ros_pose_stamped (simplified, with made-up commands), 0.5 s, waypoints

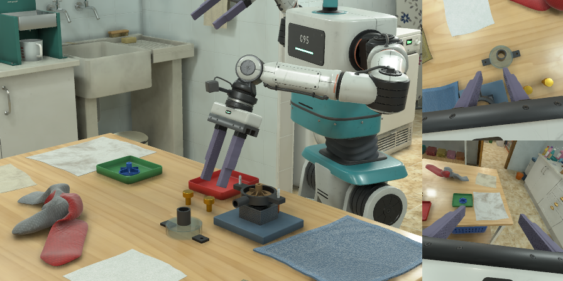R 300 -361 394, 84 7 -54, 14 -98 10, 128. L 560 335 128, 39 10 -91, 25 -97 0, 50. Base. Camera 1131 1721 668, -36 -89 -29, -93 38 -1
right_pose: {position: {x: 0.2998, y: -0.3613, z: 0.3943}, orientation: {x: 0.873, y: 0.088, z: 0.480, w: 0.010}}
right_gripper: {position: 0.1280}
left_pose: {position: {x: 0.5604, y: 0.3353, z: 0.1280}, orientation: {x: -0.971, y: -0.121, z: -0.206, w: 0.026}}
left_gripper: {position: 0.0496}
base: {forward: 0.0000, left: 0.0000, turn_left: 0.000}

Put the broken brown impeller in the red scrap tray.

right_pose: {position: {x: 0.2997, y: -0.3615, z: 0.3945}, orientation: {x: 0.873, y: 0.088, z: 0.480, w: 0.010}}
left_pose: {position: {x: 0.4590, y: 0.3564, z: 0.1574}, orientation: {x: -0.973, y: -0.133, z: -0.187, w: 0.027}}
base: {forward: -0.0001, left: 0.0000, turn_left: 0.000}
